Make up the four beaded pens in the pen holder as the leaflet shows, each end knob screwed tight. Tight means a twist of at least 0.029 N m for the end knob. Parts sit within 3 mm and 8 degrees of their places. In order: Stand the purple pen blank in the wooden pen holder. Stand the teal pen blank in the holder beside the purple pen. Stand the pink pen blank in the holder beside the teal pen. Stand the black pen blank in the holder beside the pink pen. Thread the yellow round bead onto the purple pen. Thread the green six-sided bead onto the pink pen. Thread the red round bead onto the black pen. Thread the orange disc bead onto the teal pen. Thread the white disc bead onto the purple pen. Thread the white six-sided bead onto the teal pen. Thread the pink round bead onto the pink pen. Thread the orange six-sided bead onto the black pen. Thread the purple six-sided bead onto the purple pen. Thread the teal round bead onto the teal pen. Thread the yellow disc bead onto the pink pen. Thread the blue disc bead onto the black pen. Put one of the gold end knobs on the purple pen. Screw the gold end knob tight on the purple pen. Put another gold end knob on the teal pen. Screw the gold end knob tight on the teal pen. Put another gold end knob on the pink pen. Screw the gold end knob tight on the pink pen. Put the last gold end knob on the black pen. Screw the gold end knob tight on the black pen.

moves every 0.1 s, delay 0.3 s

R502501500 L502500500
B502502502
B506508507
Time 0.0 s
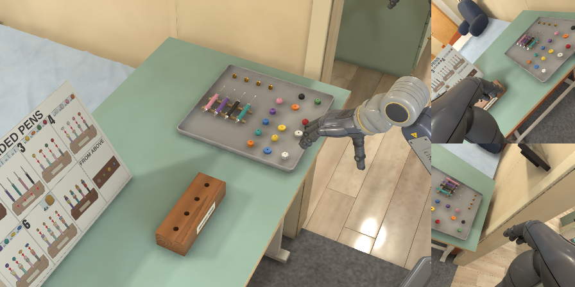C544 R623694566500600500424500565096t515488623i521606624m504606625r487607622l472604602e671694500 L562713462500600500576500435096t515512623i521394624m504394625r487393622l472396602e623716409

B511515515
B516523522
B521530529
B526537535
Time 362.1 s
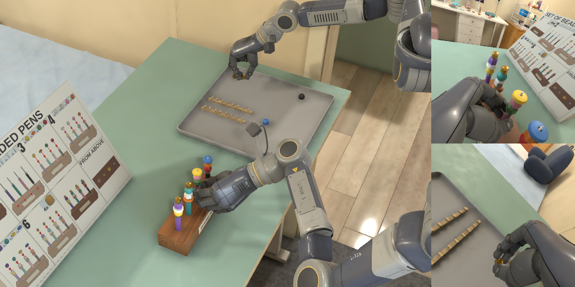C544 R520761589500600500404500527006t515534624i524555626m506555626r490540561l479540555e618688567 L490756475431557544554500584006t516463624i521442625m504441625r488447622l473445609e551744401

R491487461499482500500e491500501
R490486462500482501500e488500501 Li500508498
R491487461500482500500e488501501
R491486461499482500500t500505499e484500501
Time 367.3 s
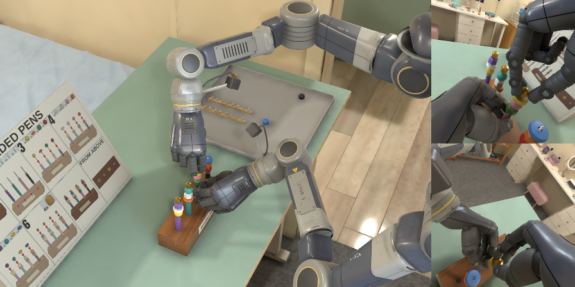C544 R489739476500600505506505400006t514534625i524554626m506555626r490541560l479540554e549687539 L490757475431557544554500584006t515463624i521442626m504441626r488447622l473446609e552744401

Rt501500500r500499503
Ri500503500m500502500r500498503l500500503
Rr500499503
Rl500500502
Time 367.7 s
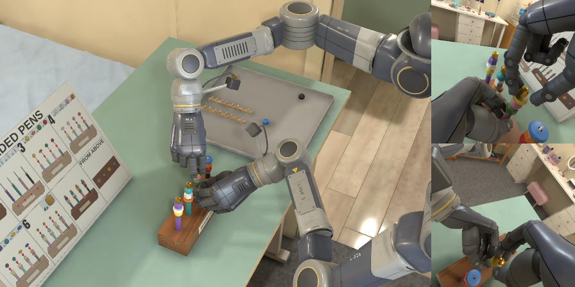C544 R489739476500600505506505400016t514530625i524560626m506561626r490541560l479540555e549687539 L490756475431557544554500584006t515463624i521442626m504441626r488447622l473446609e552744401

R501501500498500500500
R501502502495500501500t500506500i500495500m501495500r500501502l500499502
Rt500507500i500494500m501494500
Ri500493500m500494500
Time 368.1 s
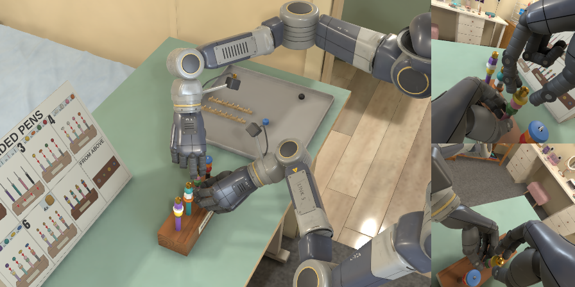C544 R489739476500600505506505400017t515531625i524563626m506563626r490539564l479540558e549687539 L490756475431557544554500584006t515463624i521442626m504441626r488447622l473446609e552744401

Rt500506499i500493499m500500499
R501501500500500500500t500504498i500497499m500497498
Rt501506498m500496498r500500498l501500498
R501500500500503500500t501506498i499497499m500495499r500500497
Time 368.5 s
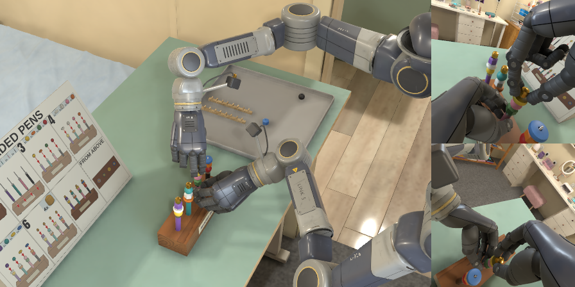C544 R489739476499600501506501400008t515535625i524558626m506559627r490540566l478539560e550689541 L490756475431557544554500584006t515463624i521442626m504442626r488447622l473446609e552744401

R501501499500522500500l500500497e513495515
R502501499500541500500i499496499r500500497
R503500500500545500500e522474523 Le499500500
R502501500500541500500m500498500r499501498l500501498
